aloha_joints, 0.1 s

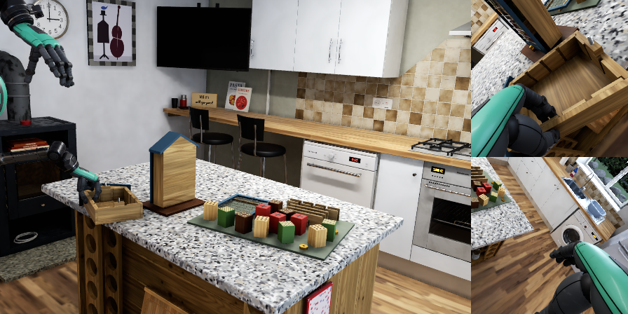R joints 121 22 -78 94 -96 100 -109, 431 8 526, 0 0 -100, 100 0 0, 96, tips 15 -12 123, 21 106 124, 4 106 125, -13 107 122, -28 104 102. L joints -37 9 30 133 6 -69 33, 252 447 49, 0 0 -100, -69 -73 0, 8, tips 15 -35 124, 24 -58 125, 6 -59 125, -10 -43 55, -22 -42 51. Torso joints 405. Base. Camera 1144 -945 608, -23 95 -23, 97 24 5
[-0.653, 0.161, 0.530, 2.317, 0.098, -1.206, 0.581, 0.08, 0.015, -0.035, 0.124, 0.024, -0.058, 0.125, 0.006, -0.059, 0.125, -0.010, -0.043, 0.055, -0.022, -0.042, 0.051, 2.106, 0.384, -1.356, 1.643, -1.669, 1.749, -1.903, 1.00, 0.015, -0.012, 0.123, 0.021, 0.106, 0.124, 0.004, 0.106, 0.125, -0.013, 0.107, 0.122, -0.028, 0.104, 0.102, 0.405, 0.000, 0.000, 0.000]

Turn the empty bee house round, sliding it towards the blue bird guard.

[-0.632, 0.173, 0.499, 2.318, 0.058, -1.249, 0.637, 0.00, 0.021, -0.064, 0.110, 0.021, -0.044, 0.119, 0.005, -0.045, 0.119, -0.010, -0.043, 0.055, -0.021, -0.041, 0.051, 2.105, 0.385, -1.356, 1.644, -1.669, 1.749, -1.903, 1.00, 0.015, -0.012, 0.123, 0.021, 0.106, 0.124, 0.004, 0.106, 0.125, -0.013, 0.107, 0.122, -0.028, 0.104, 0.102, 0.405, 0.000, 0.000, 0.000]
